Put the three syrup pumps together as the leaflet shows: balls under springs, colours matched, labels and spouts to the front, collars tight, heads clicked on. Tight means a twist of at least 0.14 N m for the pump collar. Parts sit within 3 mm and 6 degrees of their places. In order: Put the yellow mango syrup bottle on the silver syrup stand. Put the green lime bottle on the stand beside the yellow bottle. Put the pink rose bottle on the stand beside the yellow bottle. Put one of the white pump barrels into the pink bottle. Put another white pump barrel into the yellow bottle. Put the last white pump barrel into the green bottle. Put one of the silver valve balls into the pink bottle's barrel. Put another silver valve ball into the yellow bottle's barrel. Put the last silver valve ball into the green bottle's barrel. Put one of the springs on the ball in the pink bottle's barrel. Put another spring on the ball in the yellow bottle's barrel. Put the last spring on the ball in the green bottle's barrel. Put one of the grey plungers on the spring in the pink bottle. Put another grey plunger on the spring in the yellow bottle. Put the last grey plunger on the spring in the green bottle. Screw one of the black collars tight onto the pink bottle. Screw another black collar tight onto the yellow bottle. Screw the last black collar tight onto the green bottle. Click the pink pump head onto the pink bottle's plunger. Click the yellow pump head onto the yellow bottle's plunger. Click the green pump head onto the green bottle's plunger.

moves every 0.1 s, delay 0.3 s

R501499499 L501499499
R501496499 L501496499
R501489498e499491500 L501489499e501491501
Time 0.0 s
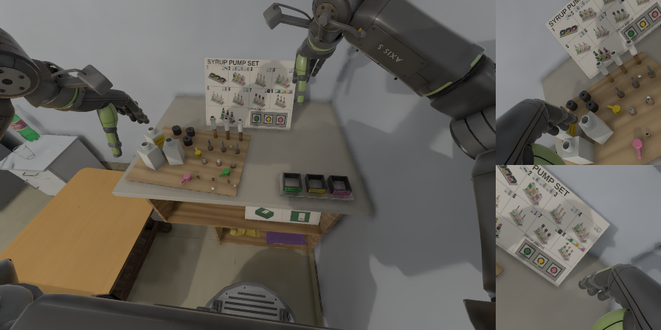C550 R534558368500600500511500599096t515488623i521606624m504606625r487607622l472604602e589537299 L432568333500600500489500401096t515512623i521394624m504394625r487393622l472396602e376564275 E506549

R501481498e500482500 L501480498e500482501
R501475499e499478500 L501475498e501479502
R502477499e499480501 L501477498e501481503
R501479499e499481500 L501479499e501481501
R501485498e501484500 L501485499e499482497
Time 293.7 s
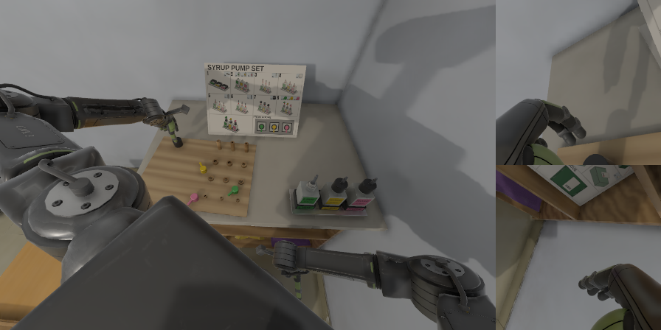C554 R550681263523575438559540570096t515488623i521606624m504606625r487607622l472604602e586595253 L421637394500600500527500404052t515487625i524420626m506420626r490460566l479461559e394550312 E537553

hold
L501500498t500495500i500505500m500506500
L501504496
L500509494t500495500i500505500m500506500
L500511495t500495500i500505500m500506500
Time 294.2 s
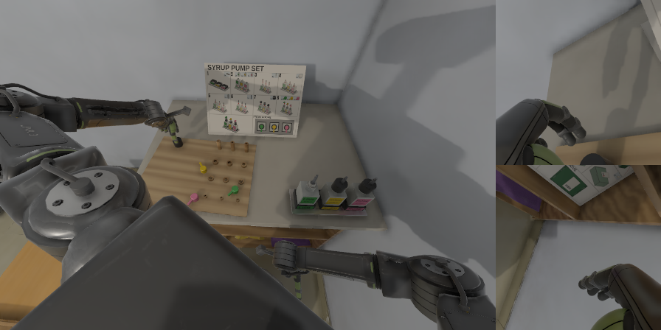C554 R550681263523575438559540570096t515488623i521606624m504606625r487607622l472604602e586595253 L421638394500600500529500404052t515487625i524420626m506420626r490460566l479461559e394550313 E537553

L500510496i500506500m500506500
L500508497t499496500i500506500m500506500
L500505498t499495500i500506500m500506500
L500502498t499500500i500506500m500501499
Lt500494499i500502499m500504498
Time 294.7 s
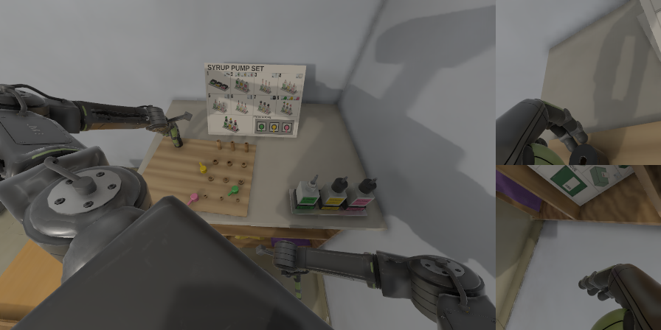C554 R550681263523575438559540570096t515488623i521606624m504606625r487607622l472604602e586595253 L421643392500600500529500404039t516481625i524427626m506428626r490460566l479461559e395550314 E537553

Lt501489497i499504498m500506497r500500497l500500498
Lt502483496i499505498m500508497
Li499506499r500500497l501500497
Lt501488498i499505499m500506498r500500497l501499497
L500497499t501486497i499506499m499507498
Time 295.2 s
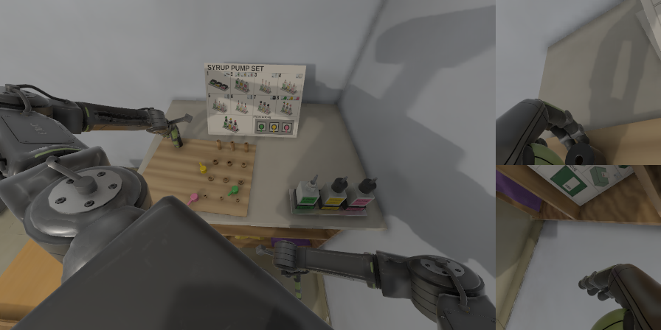C554 R550681263523575438559540570096t515488623i521606624m504606625r487607622l472604602e586595253 L421645392500600500529500404033t515480625i524432626m506431625r490460566l479461559e396551315 E537553

L502489498500499500500r500500497l500500498
L506478496500498500500t501490498i499504499m500506499r500500497l500500498
L517467490500496500500l500500498
L528462483500495500500r500499497l500499498
L538462477500494500500t500489498i500505499m500506498l500499498e496500495
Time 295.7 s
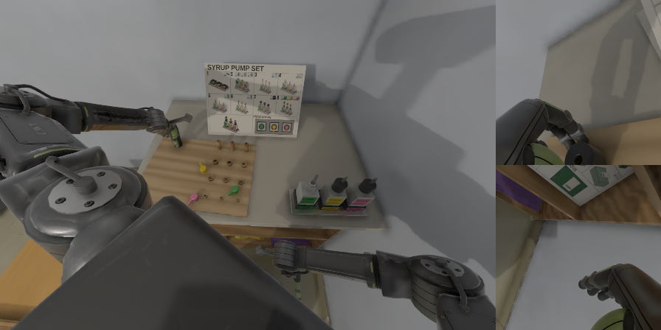C554 R550681263523575438559540570096t515488623i521606624m504606625r487607622l472604602e586595253 L421643392500600500529500404032t515478624i524431625m506431625r490460561l479460555e395550314 E537553

L544465474500494500500t500488498m500507498e501502502
L547469473500494500500t500486497i499506498m500507497r499499499l500499499e507502509
L548472472499494500500m499508497e512502516
L550474472499495500500i499506499r499498499l500499499
L551475471499495500500t501485497
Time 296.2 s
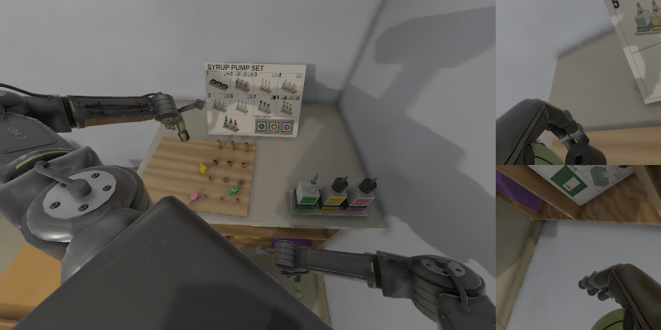C554 R550681263523575438559540570096t515488623i521606624m504606625r487607622l472604602e586595253 L437625383500600501538501408032t516479624i524431625m506431626r490459557l479459552e393549310 E537553

L551476470499495500500
L551477470499494500500e536498536
L552479470500494500500e544496538
L552479470500495500500e550495537
Re501501501 L552481470499495501500e557492534
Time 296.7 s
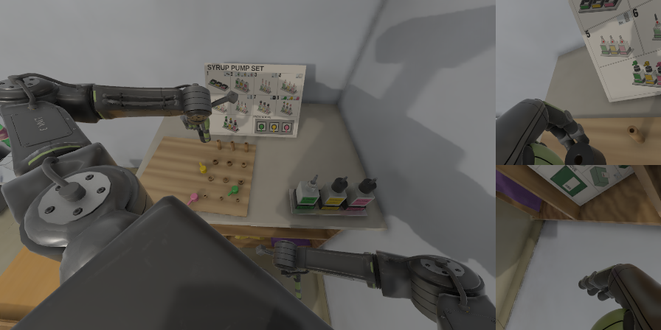C554 R550681263523575438559540570096t515488623i521606624m504606625r487607622l472604602e586595253 L461612369500600500547500412032t515478624i524432625m506432625r490457556l478458551e403550323 E537553

L553481469499494500500e563482530
L554481469499494500500e568468523
L553482469499495500500e571458513
L552483469499494500500e570456503
L552483469500494500500e570454493
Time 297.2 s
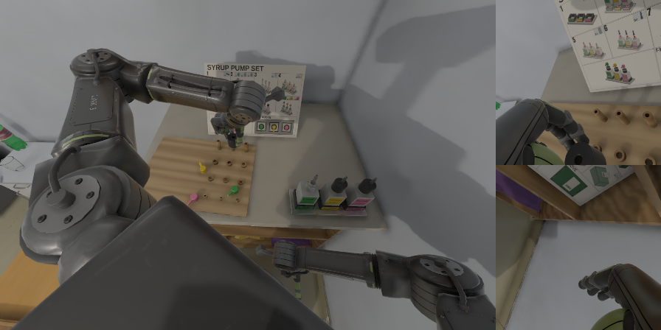C554 R549681263523575438559540570096t515488623i521606624m504606625r487607622l472604602e585595253 L491601352500600500557500418032t515478624i524432625m506432625r490457556l478458551e431546341 E537553

L552485468500494500500e570453482
L552486469499494500500e567454472
L552488469499494500500e563463466
L550490470500494500500e558473463
L543495474500494500500e547489470
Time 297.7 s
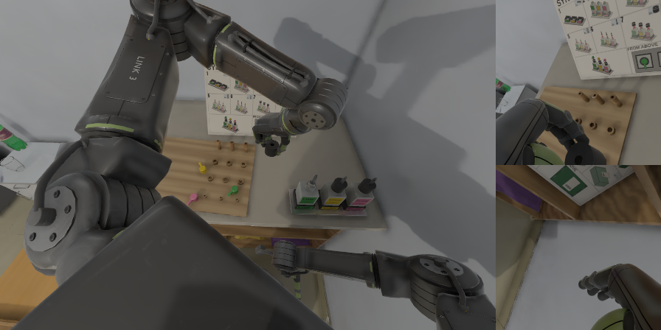C554 R549681263523575438559540570096t515488623i521606624m504606625r487607622l472604602e585595253 L517593338500600501565501424032t515478624i524432625m506432625r490457556l478458551e469521341 E537553

L533500480500494500500e535502481
L519506489499496499500e521508492
L507510496499498499500
L500507499
hold
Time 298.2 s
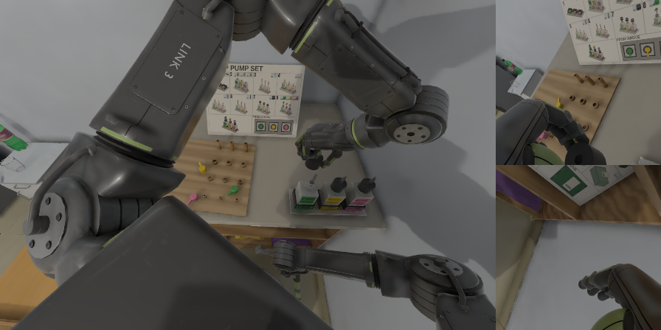C554 R549681263523575438559540570096t515488623i521606624m504606625r487607622l472604602e584595254 L544589322499600501574501433032t515478624i524432625m506432625r490457556l478458551e498510325 E537553

hold
hold
L502502501
L504505502501500500500
L504507503
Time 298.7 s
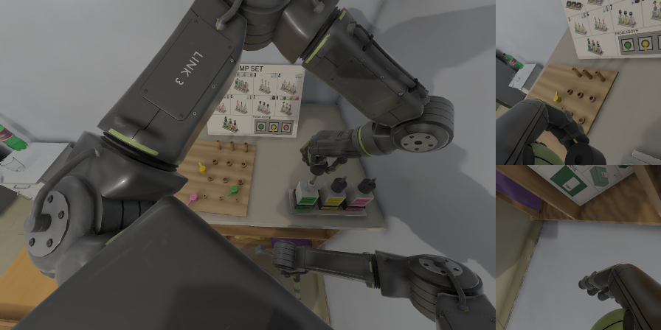C554 R549681263523575438559540570096t515488623i521606624m504606625r487607622l472604602e584595253 L546592321500600500576500435032t515478624i524432625m506432625r490457556l478458551e500512324 E537553

L504506503
L504505503
L503506502501500500500
L502511501
L500516500
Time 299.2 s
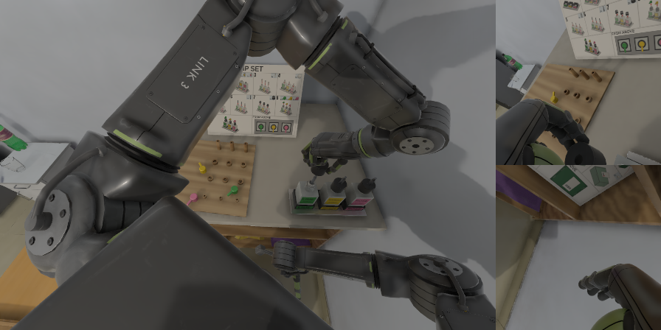C554 R549681263523575438559540570096t515488623i521606624m504606625r487607622l472604602e584595253 L548595322500600501576501435032t515478624i524432625m506432625r490457556l478458551e502515324 E537553

L500518499
L500518499
L499516499
L499512499
L499509499
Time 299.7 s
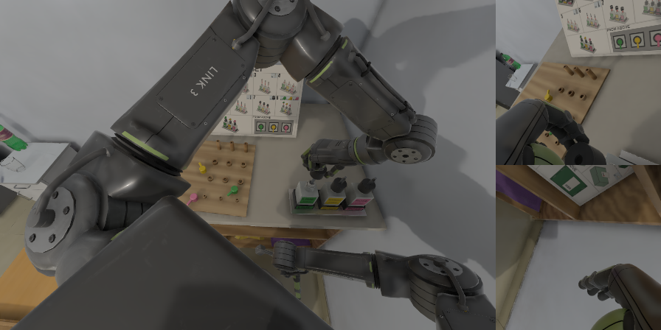C554 R549681263523575438559540570096t515488623i521606624m504606625r487607622l472604602e584595253 L549602324500600501576501434032t515478624i524432625m506432625r490457556l478458551e505519325 E537553

L499506499
L499504499
L499504499
L499504500
L499504500
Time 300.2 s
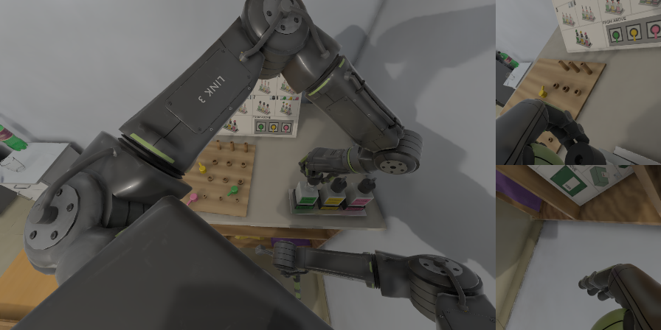C554 R549681263523575438559540570096t515488623i521606624m504606625r487607622l472604602e584595253 L549609323500600501575501434032t515478624i524432625m506432625r490457556l478458551e507524325 E537553

Lt500486497i499507498m501507498
L500500499
hold
L499499499t500490498i499504499m500505498
hold
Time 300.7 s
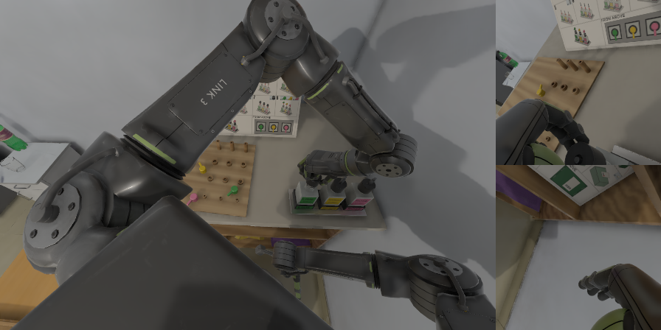C554 R549681263523575438559540570096t515488623i521606624m504606625r487607622l472604602e584595253 L549612324500600501575501434032t515478624i524432625m506432625r490457556l478458551e507525326 E537553

L499499499
Lm500505499
L499500499
L499501499
L498502498
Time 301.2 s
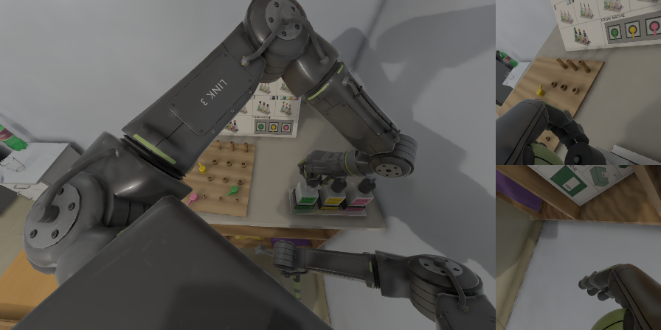C554 R549681263523575438559540570096t515488623i521606624m504606625r487607622l472604602e584595253 L549612324500600501575501434032t515479624i523432625m507431625r490457556l478458551e507525326 E537553

L498503498
L498503498
L499503498
L499504498
L499504499500499500500t502490498
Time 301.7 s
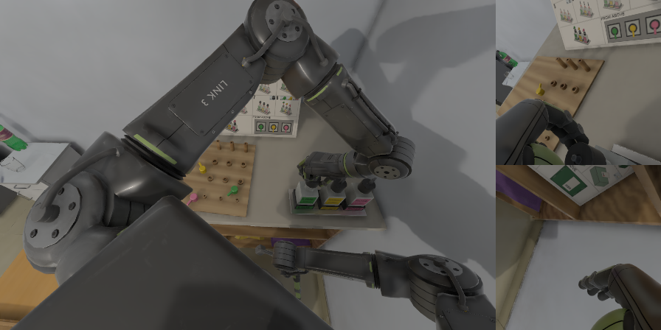C554 R549681263523575438559540570096t515488623i521606624m504606625r487607622l472604602e584595253 L549613323500600501575501434032t514479624i523432625m507431626r490457556l478458551e507526326 E537553

L499504499e500509503
L499504499500500500500e499512505
L499502500
hold
Lt501488498i499505499m499506498
